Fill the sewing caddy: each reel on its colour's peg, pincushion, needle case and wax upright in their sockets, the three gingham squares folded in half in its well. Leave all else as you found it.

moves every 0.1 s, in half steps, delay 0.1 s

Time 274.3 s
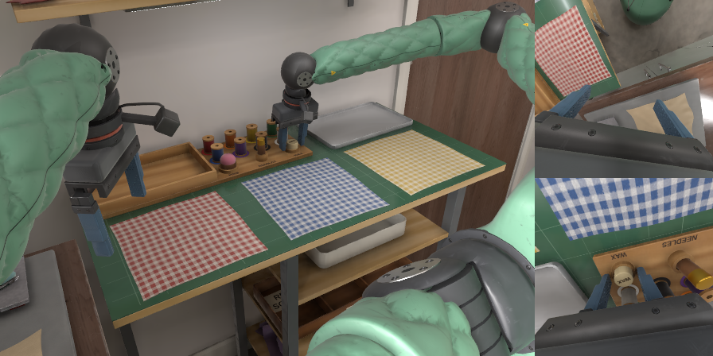C532 R514639517491598515412500453046e643568526 L450591371501600507486507401110e456562244

L486516499506524498500e476544506
L486516501506526498500e475546508
L488518503506526498500e473548510
L488520505506528498500e471548514
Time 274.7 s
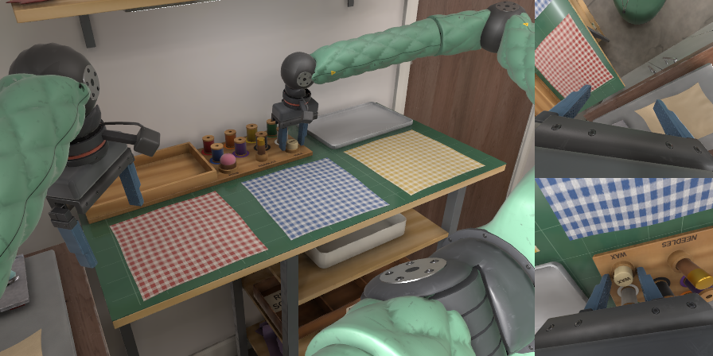C532 R514639517491598516412500453046e643568526 L446595372505599511469512406110e453571244

L487520509506528498500e469548517
L489518511506528500500e469546519
L491518513506530500500e470544521
L491518515506532500500e468544525
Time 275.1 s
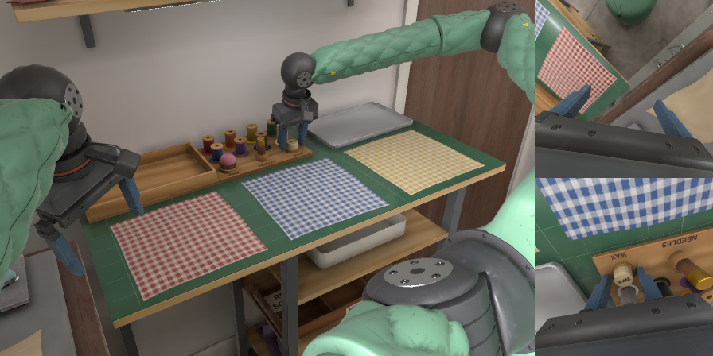C532 R513639517491598515412500453046e643568526 L443600374510599514450517415110e449581245

L491520517508534499500e468548527
L492520519508534501500e472540524
L494520523506534502500e468538529
L494518525506534502500e467532537
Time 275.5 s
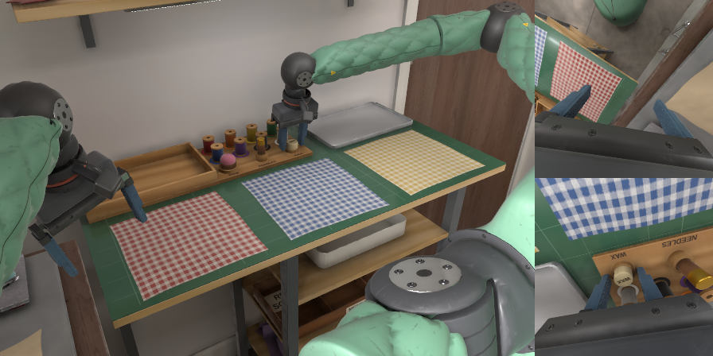C532 R513639517491598515412500453046e643568526 L440605378514598516430522432110e444589249

L494516527506534503500e469532533
L496514526506536503500e469530535
L498514528506536503500e469524539
L498514530506536503500e469522539
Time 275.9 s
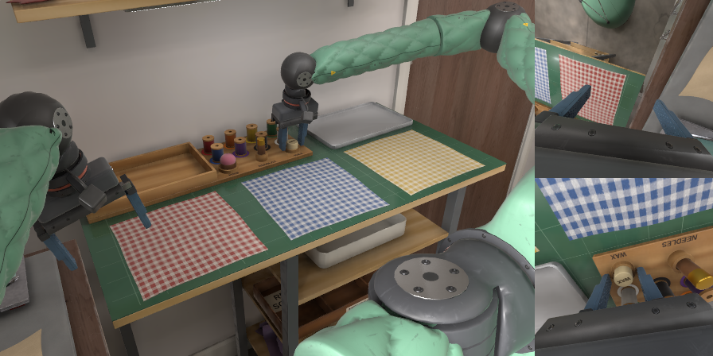C532 R513639517491598515412500453046e643568526 L439610383517597517415523453110e438596255

L499512532506536505500e469520541
L499508532506538505500e468516545
L501508532504538506500e469512541
L501506532504536506500e471504542
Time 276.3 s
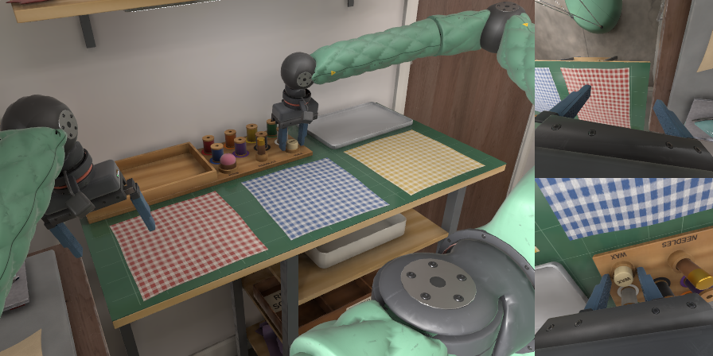C532 R513639517491598515412500453046e643568526 L438613390519597516404522481110e433600263

L501506532505536508500e471502542
L503504532505536508500e475502540
L502502530505534508500e475498540
L502502530503534508500
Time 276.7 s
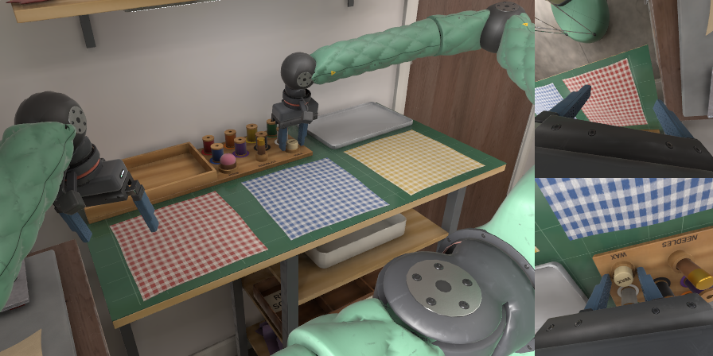C532 R513639517492598515412500453046e643568526 L437615398519597514402518508110e428601270

L500500528503534508500
L502498528503532508500
Re488506499 L502496526501532508500e481486540
L502496524501530508500e483484538
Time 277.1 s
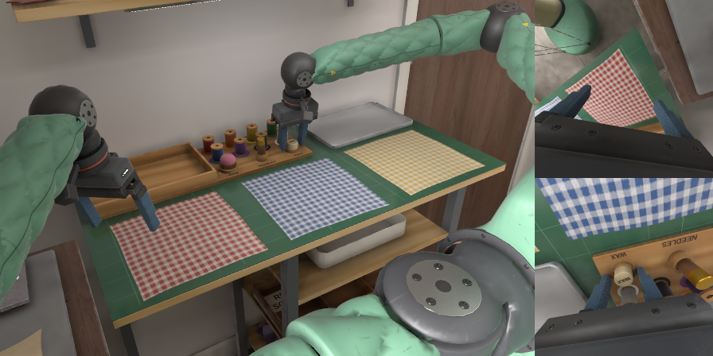C532 R513639517491598515412500453046e643568526 L437616404517598511406512533110e424600278

L500494526501536510500e485478539
L500494526501536510500e485474541
L498494524499532508500e485476537
L500494520499528508500e489476531
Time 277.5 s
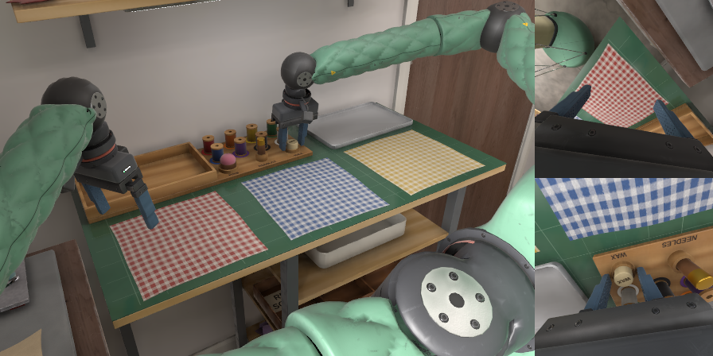C532 R514639517492598516412500453046e643568526 L437616409513599509416507553110e422597284

L499494516499524508500e490478527
L499490514499524508500e490480527
L499492512498522506500e492480525
L499492510498520506500e494478523
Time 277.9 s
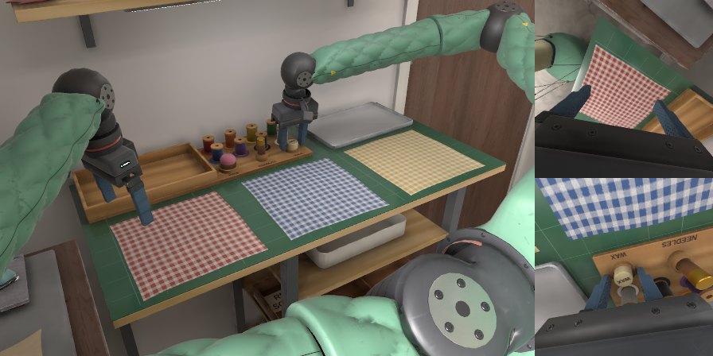C532 R513639517491598516412500453046e643568526 L436615413509599505428503569110e420592289

L499490510498518506500e494478523
L499490510498518506500e495474518
L499492508498516506500
L498492506498514506500
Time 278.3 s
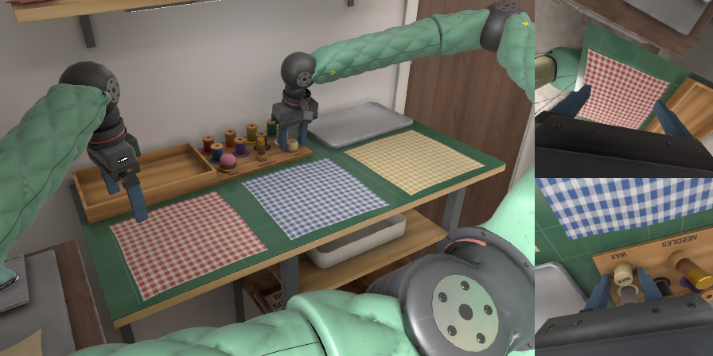C532 R513639517491598515412500453046e643568526 L435614416505600503438501579110e419588292

L498492506498512504500
L498492504498512504500e497482514
L500492502498510504500e499480512
L500492502498508502500e499482510
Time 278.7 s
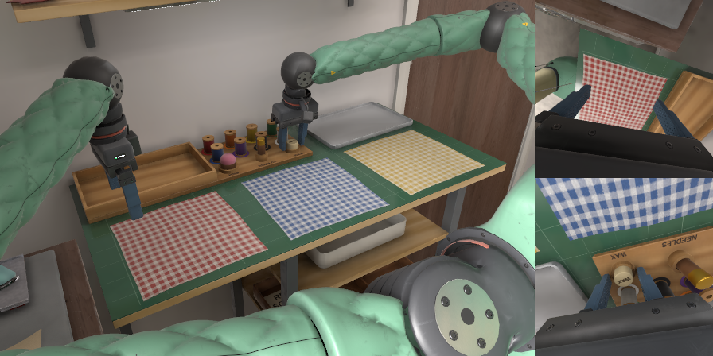C532 R513639517491598515412500453046e643568526 L434613417502600501447500585110e419585294

L500494502498506502500
L502494502500506502500
L502496500500504502500
L502496500
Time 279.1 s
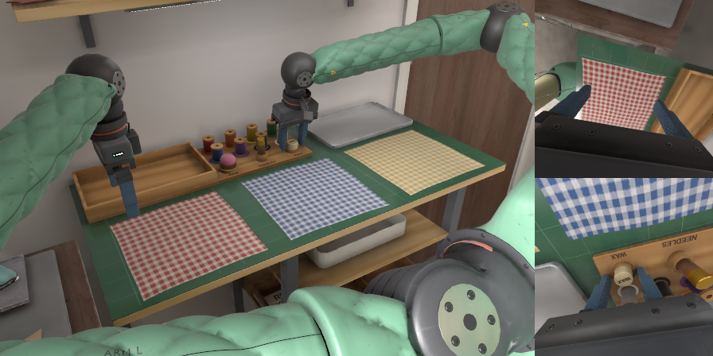C532 R514639517491598515412500453046e643568526 L434612418500600500451500587110e419583295

hold
hold
R504482498
R504466498
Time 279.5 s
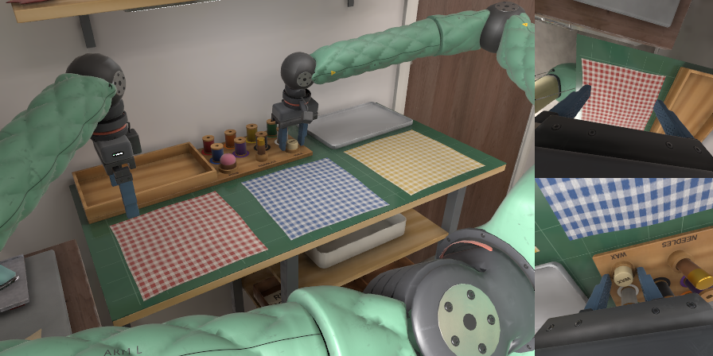C532 R514639517492598515412500453046e643568526 L434612418500600500452500588110e419583295

R504444496e491476493
R503432490
R498432478500508500500
R493446466498516498497
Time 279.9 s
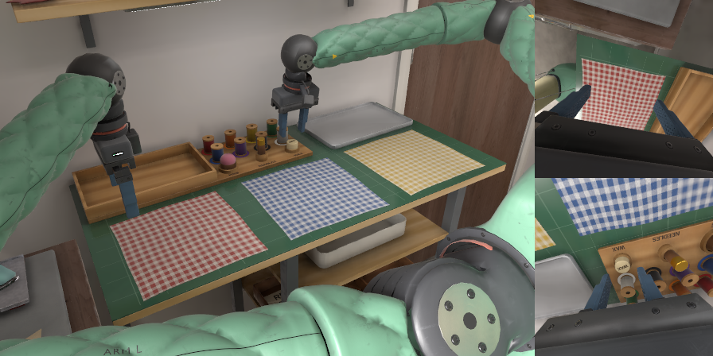C532 R514627516491598516412500453046e644562524 L434612418500600500452500588110e419583295

R484462451496526498500
R479480440494532500500
R478488434494536500500e443482485
R478488434494536498500e442480483
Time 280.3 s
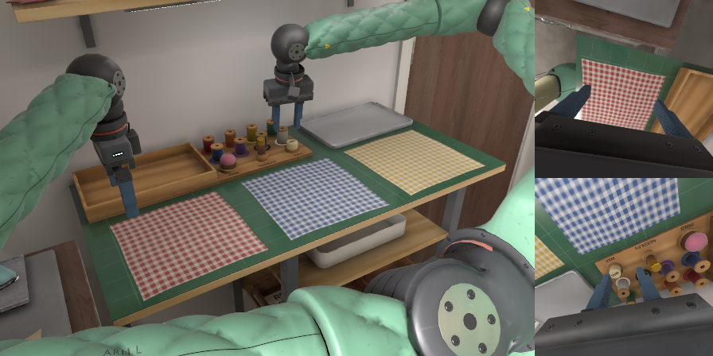C532 R509621505495599514404499472043e637557522 L434612418500600500452500588110e419583295

R478486432494536498500
R478490432494536498497
R478488434494536500500
R478488434494536500500
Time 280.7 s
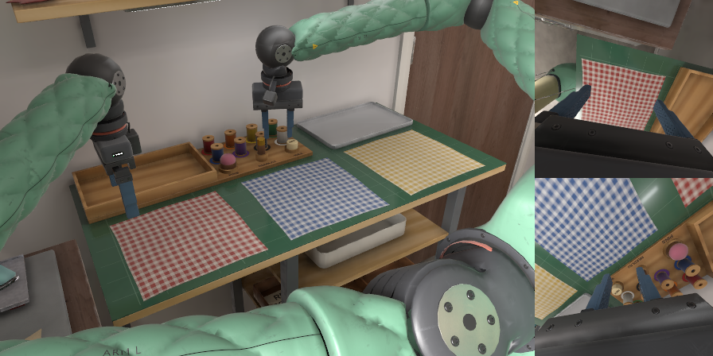C532 R504619490500599510400500500041e627552518 L434612418500600500452500588110e419583295

R477490436494534500500e444486479
R475492438496534500500
R473492440496536502500
R473494442496536502500
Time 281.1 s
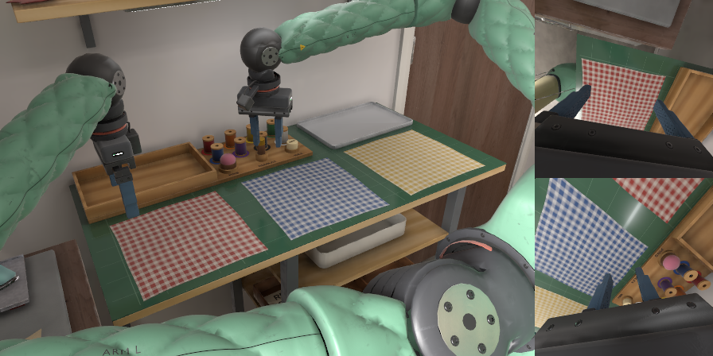C532 R498617476502600507404500527040e617547514 L434612418500600500452500588110e419582295

R473494446498536502500
R471496446498536502500
R471496446496534502500e448490472
R471496446496534502500
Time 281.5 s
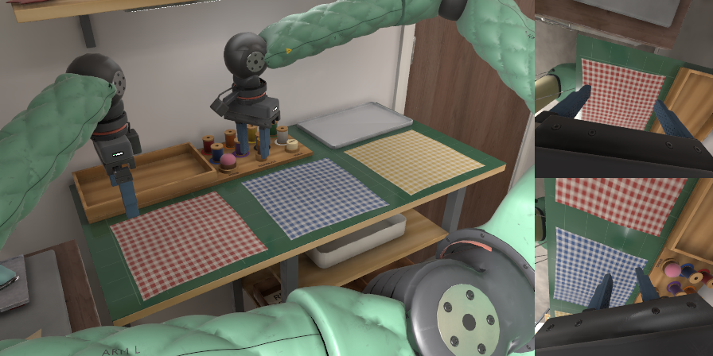C532 R491617465502600504415499552040e608544509 L434612418500600500452500588110e419582295

R471494446498536502500
R471494444498536502500
R502498502500500500500
hold
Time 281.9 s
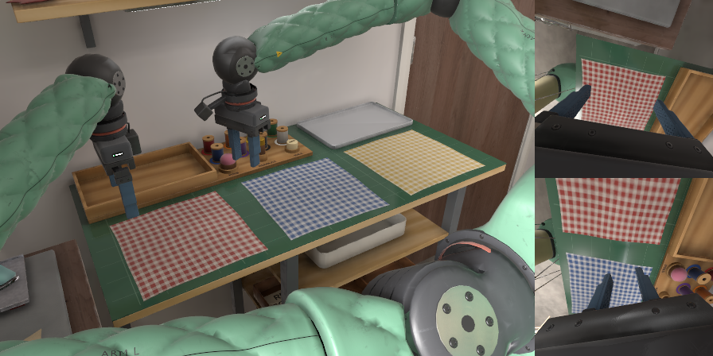C532 R487617458502600503423500564040e602541505 L434612418500600500452500588110e419583296

R502498500
hold
hold
hold
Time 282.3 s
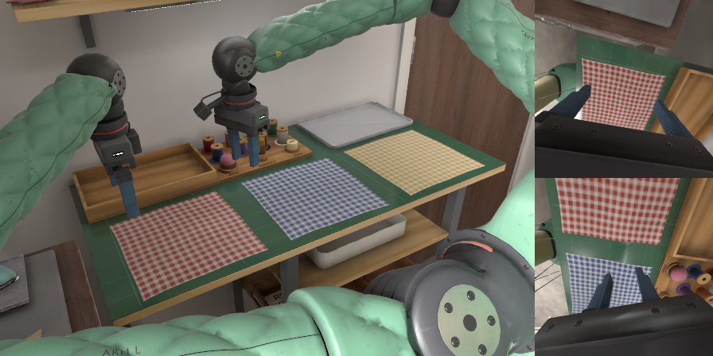C532 R487617458502600503423500564040e601541504 L434612418500600500452500588110e419582296

Re489526509
R504496498e487538515
Re485542515
hold
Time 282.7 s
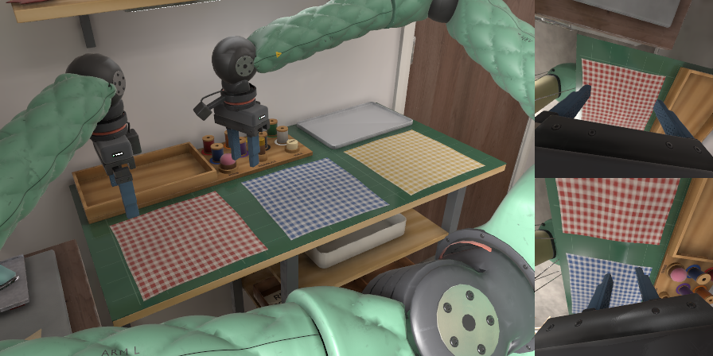C532 R487617458502600503423500564040e601544506 L434612418500600500452500588110e419582296

hold
hold
hold
hold
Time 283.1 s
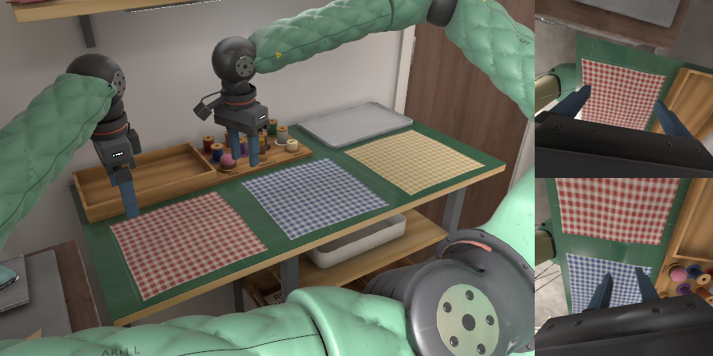C532 R487617458502600503423500564040e601546507 L434612418500600500452500588110e419582295

Re487532509
Re482560520
Re480574524
Re480576522
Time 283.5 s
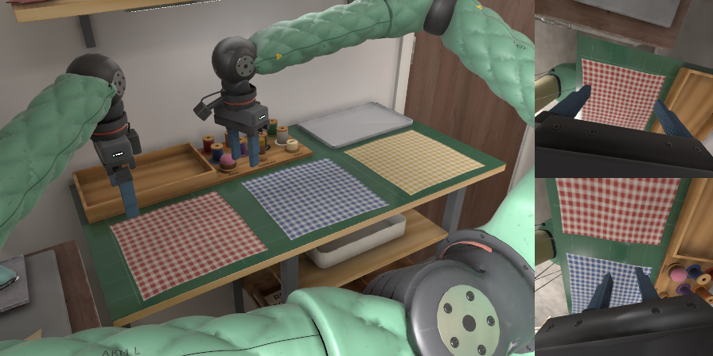C532 R487617458502600503423500564040e600552510 L434612418500600500452500588110e419582296

Re480578520
Re477578516
Re475580512
Re477580510
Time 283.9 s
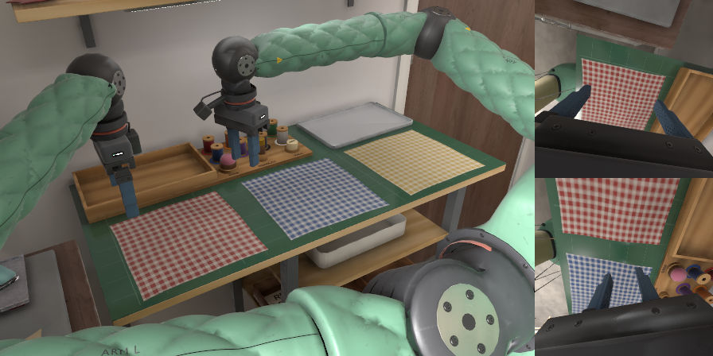C532 R487617458502600503423500564040e598567514 L434612418500600500452500588110e419582295

Re476576506
Re476576504
Re478560500
hold
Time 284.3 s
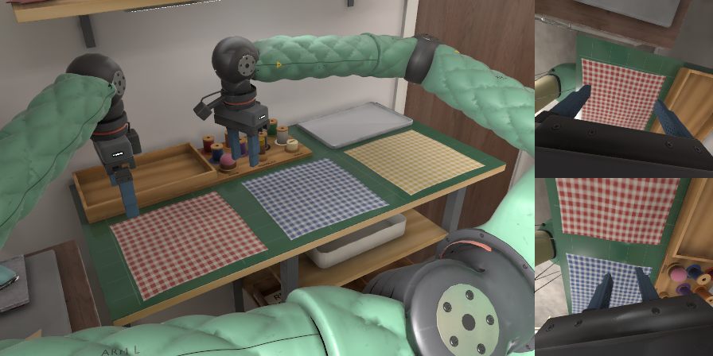C532 R487617458502600503423500564040e595582517 L434612418500600500452500588110e419582295

hold
hold
R499504490500506500500e487496493 L504508498500500500490
R493514483500512502500e485490491 L504522500500500500467
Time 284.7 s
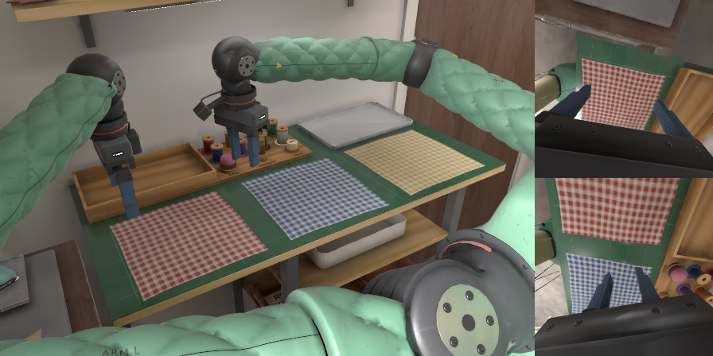C532 R487617458502600503423500564040e594585517 L434612418500600500452500588110e419582295

R486526471498520502500e477498488 L502538500
R481534461498526502500e467516485 L504548500500500500460
R476540456498530502500 L504556498500500500470
R479540460498530502500 L504554498500500502474
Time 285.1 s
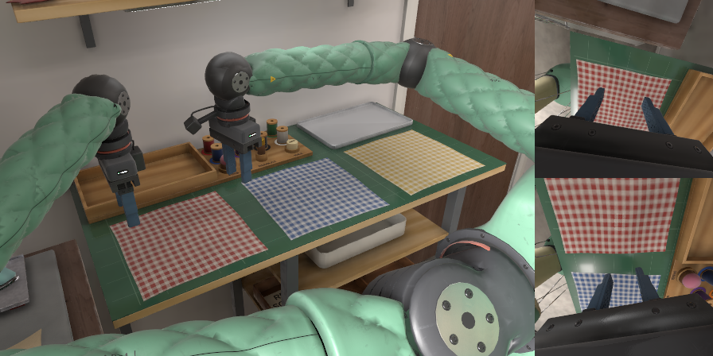C532 R482624451501600502435500576040e590584515 L434622418500600500452500588056e419585294

R481540461498528504500 L506554498
R483542467498526504500 L506554500
R490542479498514502500 L504546500
R497542488 L502540500
